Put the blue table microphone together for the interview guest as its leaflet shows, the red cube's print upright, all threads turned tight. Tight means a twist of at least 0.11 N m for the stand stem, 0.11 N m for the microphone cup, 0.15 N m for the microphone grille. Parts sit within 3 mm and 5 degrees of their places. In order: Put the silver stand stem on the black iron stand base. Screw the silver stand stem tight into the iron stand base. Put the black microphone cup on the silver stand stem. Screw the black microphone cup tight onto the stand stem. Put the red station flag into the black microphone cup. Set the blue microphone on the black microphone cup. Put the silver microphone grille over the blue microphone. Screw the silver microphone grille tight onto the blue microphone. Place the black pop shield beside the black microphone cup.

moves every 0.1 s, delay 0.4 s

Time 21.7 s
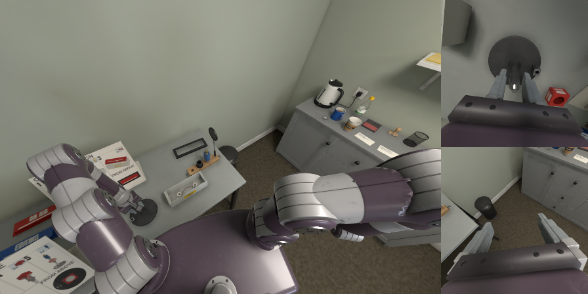C552 R597653315518565574598490484094e572548272 L388710309500600500456500410035e394582303

L499499500500447500500
L499499500500447500500
L500500500501450500500
L500500500501468500500
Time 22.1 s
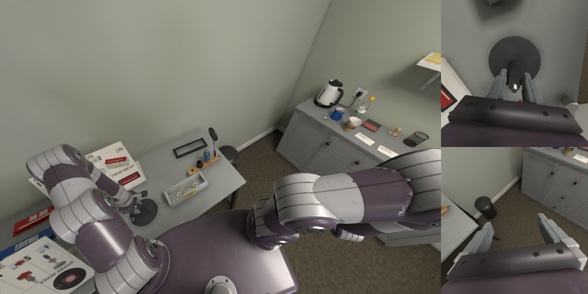C552 R597653315518565574598490484094e572548272 L388709309500600500534500406035e394582303

hold
L500499499500499500500
L500499500500501500466
hold
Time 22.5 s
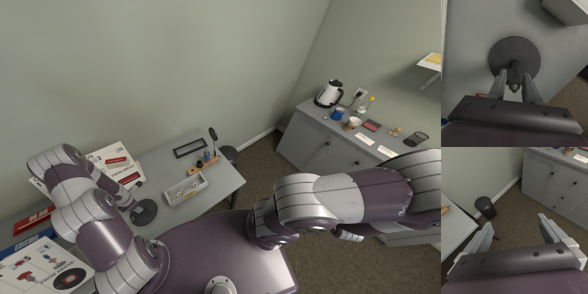C552 R597653315518565574598490484094e572548272 L388710309500600500584500446035e395582303

hold
hold
L500499500500504500500
L500500500500522500500
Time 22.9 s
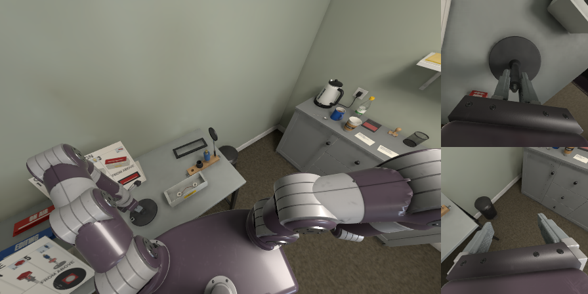C552 R597653315518565574598490484094e572548272 L388709309500600500585500447020e395582303

L500500500500542500500
L500500500500552500500
L500500500500554501500
L500500500500554501500
L500500500500554501500
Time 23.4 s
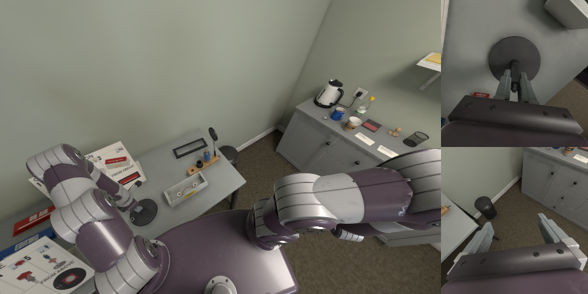C552 R597653315518565574598490484094e572548272 L388710309500600500572500431020e394582303

L500500500500554501500
L500500500500554501500
L500500500500554501500
L500500500500554501500
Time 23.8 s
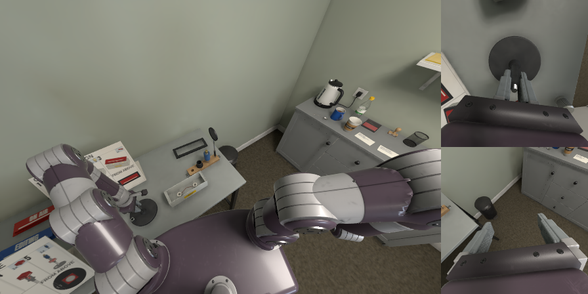C552 R597653315518565574598490484094e573548272 L388710309501600500502500400020e395582302

L500500500500554501500
L500500500500554501500
L500500500500553501500
L500500500501553501500
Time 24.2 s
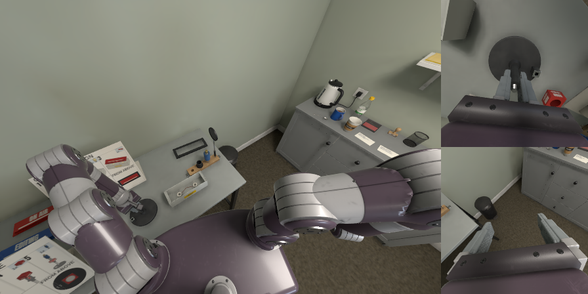C552 R597653315518565574598490484094e572548272 L388710309501600500431501428020e395582302

L500500500500554501500
L500500501500554500500
L500500501500553500500
L500500500500553500500
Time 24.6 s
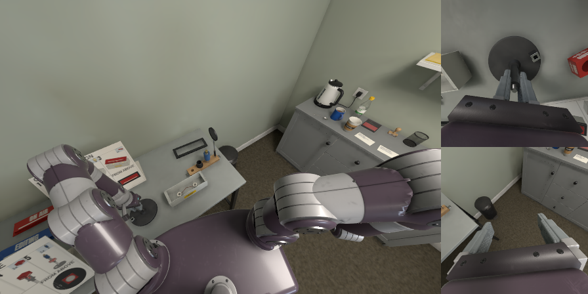C552 R597653315518565574598490484094e573548272 L388710309500600499400500498020e395582303

L500500500500554501500
L500500500500554501500
L500500500500554501500
L500500500500553501500
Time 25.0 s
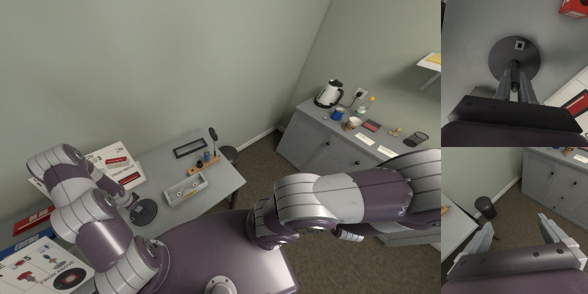C552 R597653315518565574598490484094e573548272 L388710309500600500428500570020e394582303

L500500500500553501500
L501500500500550501500
L501500500500532500500
L501500500500512500500
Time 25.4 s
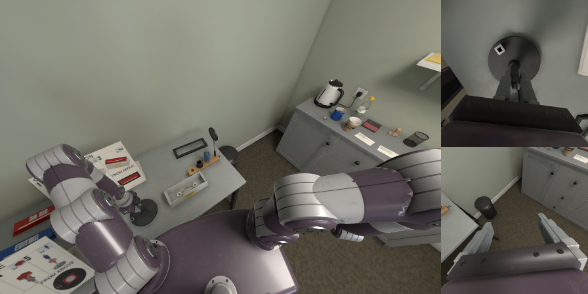C552 R597653315518565574598490484094e573548272 L388710309500600500499500600020e395582302

hold
hold
L501499500500499500515
hold
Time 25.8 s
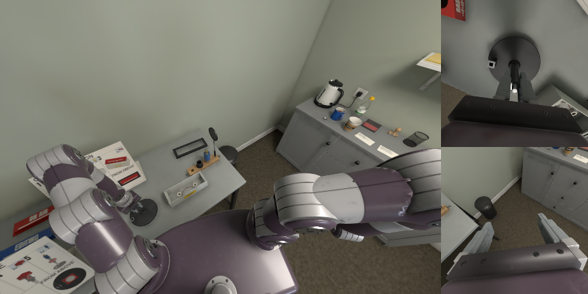C552 R597653315518565574598490484094e573548272 L388710309500600500554500584020e395582303

L500499500
hold
L499500499500488500500
L500500499500468500500
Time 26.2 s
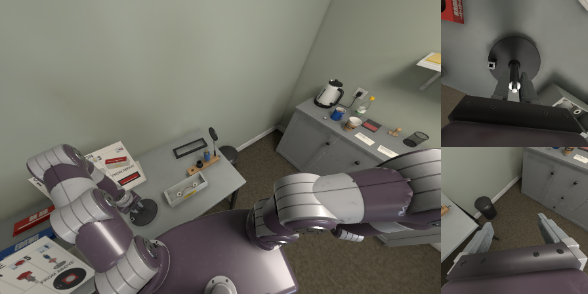C552 R597653315518565574598490484094e573548272 L388710309500600500554500584035e395582303

L500500500500453500500
L500499500500448500500
L501499499500447499500
L500499499501447499500
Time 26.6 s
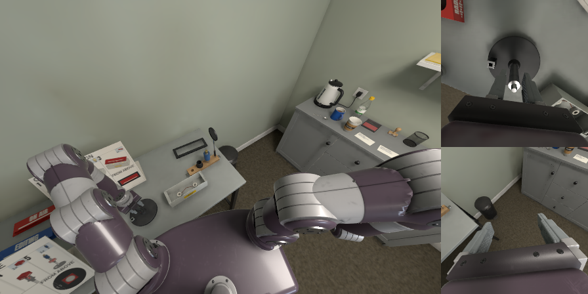C552 R597653315518565574598490484094e572548272 L388710309500600500543500590035e394583303

L500500499501447500500
L500500500500448500500
L501500500500448500500
L500499499500448499500
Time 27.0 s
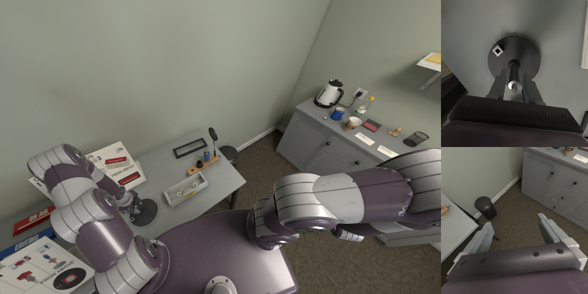C552 R597653315518565574598490484094e572548272 L388710309500600500470500595035e394582303

L500499499500448499500
L501500499500447499500
L501500499501447500500
L500500499501448500500
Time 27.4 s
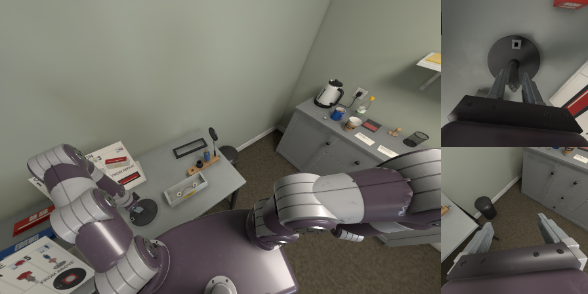C552 R597653315518565574598490484094e572548272 L388710309500600500412500547035e395582303

L500500499500448500500
L500499500500448499500
L500499500500448499500
L500499500500448500500
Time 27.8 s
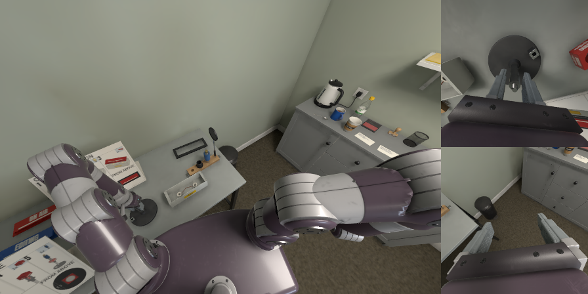C552 R597653315518565574598490484094e572548272 L388710309500600500404500472035e394582303

L500500500500447500500
L500499500501447500500
L499499500501448500500
L499499500501448500500
